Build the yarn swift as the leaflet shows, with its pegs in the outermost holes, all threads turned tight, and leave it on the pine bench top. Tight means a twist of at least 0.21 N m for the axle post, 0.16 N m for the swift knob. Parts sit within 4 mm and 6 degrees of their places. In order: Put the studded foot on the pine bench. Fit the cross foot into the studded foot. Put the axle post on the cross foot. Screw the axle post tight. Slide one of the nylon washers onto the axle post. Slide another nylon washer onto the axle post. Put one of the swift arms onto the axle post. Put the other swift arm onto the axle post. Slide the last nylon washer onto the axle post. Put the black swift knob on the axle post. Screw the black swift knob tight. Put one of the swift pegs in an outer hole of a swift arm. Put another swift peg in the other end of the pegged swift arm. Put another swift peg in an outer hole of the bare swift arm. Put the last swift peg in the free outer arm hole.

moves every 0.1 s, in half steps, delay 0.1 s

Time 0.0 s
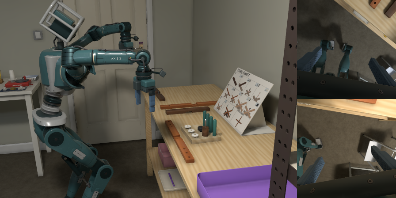C517 R492609556500600501550501414110e417553561 L463589712500600500550501414110e408546762

hold
R500494500 L500494500
R500480500e500482500 L500480500e500482500
R500466500e500464500 L500466500e500464500
R500460500e500456500 L500460500e501456502
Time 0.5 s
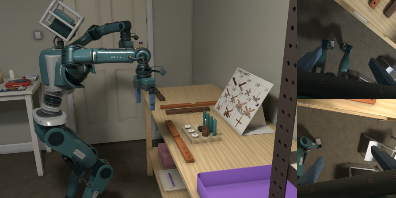C517 R493606556500600501550501414110e417552561 L463586712500600500550501414110e408545762

R500468500e500464500 L500468500e501466502
R500484500 Le501484502
hold
hold
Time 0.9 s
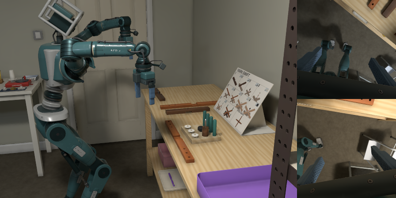C517 R492601556500600501550501414110e417545561 L463581712500600500550501414110e408538762

hold
hold
L500498500 B501499498
B504496491
B510491481
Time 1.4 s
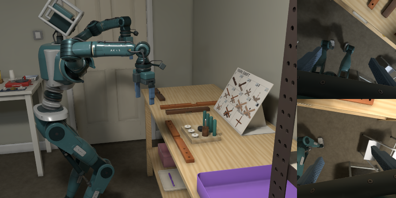C517 R492600555500600501550501413110e417545561 L463581712500600500550501413110e409538762

B515486470
B521481459
B525476450
B529472441
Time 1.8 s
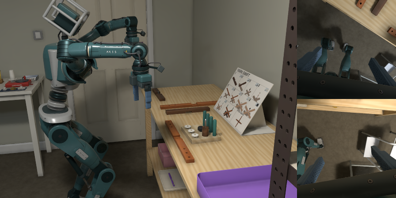C517 R489600542500600500542500409110e416545556 L476581700500600500541501409110e423538757

B532468434
B535464427
B537462423
B538460419
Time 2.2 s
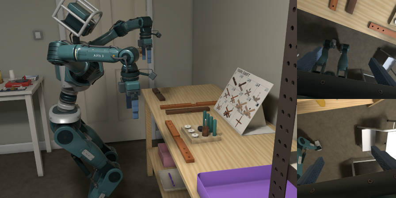C517 R479600514500600501523500403110e410545543 L497581673500600501523501403110e455538739

B539459416
B539459417
B539460419
B538461420
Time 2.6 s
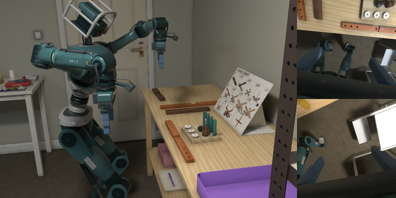C517 R460600484500600501499501400110e400545529 L515581634500600501499501400110e489538709

L500500500 B536464424
B533466430
B530470437
B526474446
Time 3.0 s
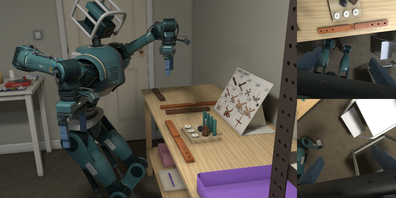C517 R437600462500600501478501402110e387545519 L522581597500600501478501403110e514538675

B522479455
B517483465
B512488475
B507494485
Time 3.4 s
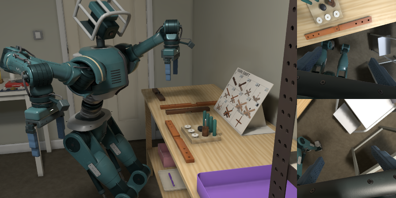C517 R422601452500600501466501406110e379545514 L523581575500600501466501406110e526538651

hold
hold
hold
hold
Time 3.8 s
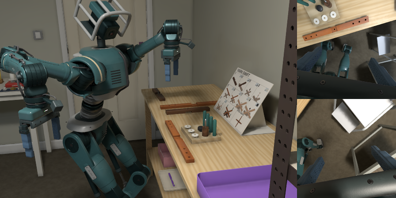C517 R420600451500600500464501407110e377545513 L523581573500600501464501407110e528538646

hold
hold
hold
L503510528503490501500
L507522560505480504500
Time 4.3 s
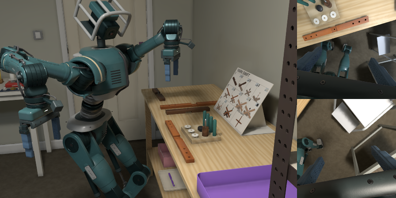C517 R420600451500600500465501407110e377545513 L523581572500600501464501407110e528538646

L509534595506468506500
L511542614508460507500e529510602
L511546623511456508500e521510613
L510546626511456508500e515516614
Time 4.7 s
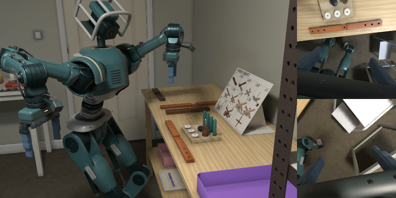C517 R420600451500600501464501407110e377545513 L525587590496600504484504401110e533540662

L508544627511454508500e508522618
L506544626509456509460e496524617
L504544627508460507460
L501544626506464503460
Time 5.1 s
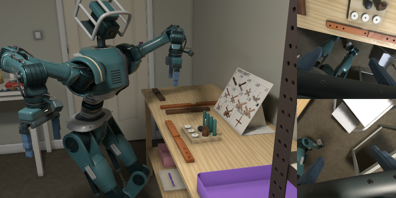C517 R420600451500600501464501407110e377545513 L527597616489599509516510402108e535544686

L500542624504468498500
L498544625500472496500
L497542626500472496500
L494542625500474496500
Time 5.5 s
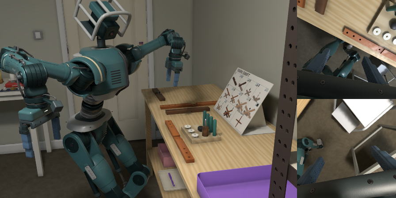C517 R420600451500600501464501407110e377545513 L527606642487599507539512409072e528552713

L492542626500474496500
L492540626500474496500
L493542628500472496500
L492542626500474496500
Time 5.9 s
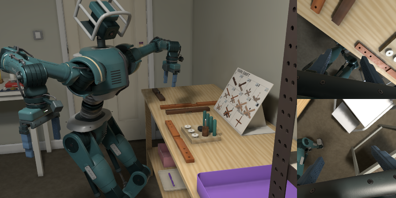C517 R420600451500600501464501407110e377545513 L525615668489599503556509418068e509567737

L492540626502474495500e365582549
L492540626502474495500e365572531
L493542628500474496500e364542520
L492542631501474497500e371504512
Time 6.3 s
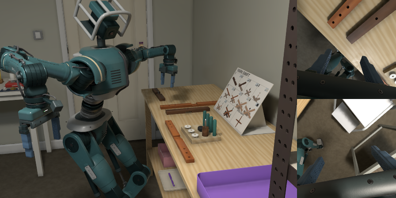C517 R420600451500600501464501407110e377545513 L524623693492600500571506430068e481584749

L492538631503474496500e386498502
L492538631502474495500
L491538629502474495500
L488536631500472496500e434510487
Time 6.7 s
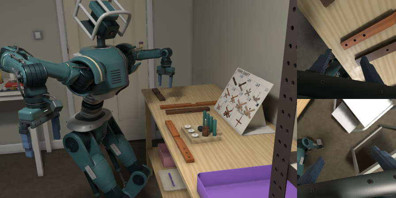C517 R419600451500600500464501407110e377545513 L522632719495600498583504444068e456586750

L485532630500466496500e451510488
L483530631503462496500e460510489
L479528631504458498500e476506493
L477526632504454498500e488508495
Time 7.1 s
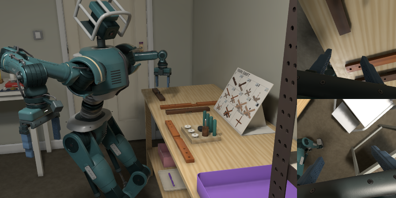C517 R420600451500600501465501407110e377545513 L519639746498600497594501465068e445587748

L476522630504452498500e497502499
L475522629504452498500e508500502
L473526629504452498500e518506504
L477534619504454498500
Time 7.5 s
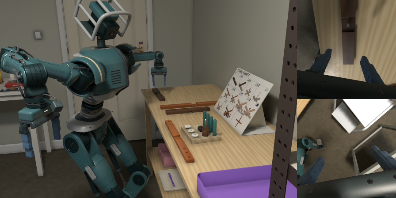C517 R420600451500600501465501407110e377545513 L514644773499600499600501498068e444588747

L486544580502470499500
L496548536
L503532510
hold
